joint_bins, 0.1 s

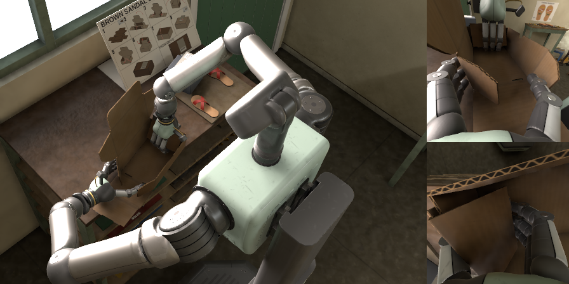R joints 91 22 -122 93 -60 -2 67, 513 -137 859, 1 -4 -100, -6 100 -4, 39, tips 0 -38 145, 23 23 144, 0 19 145, -23 19 145. L joints 46 43 -82 74 -26 51 119, 497 67 880, -5 -98 -19, -100 5 0, 114, tips 0 65 145, 23 -69 147, 0 -67 147, -23 -65 147. Torso joints 813. Base. Camera -224 608 2348, 34 -47 -81, -74 -67 8

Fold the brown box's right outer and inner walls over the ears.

128 128 128 128 128 128 128 88 128 128 128 128 128 128 128 128 128 128 128 128 139 121 115 115 120 142 120 244 128 128 128 128 128 128 128 128 128 128 128 128 128 128 128 128
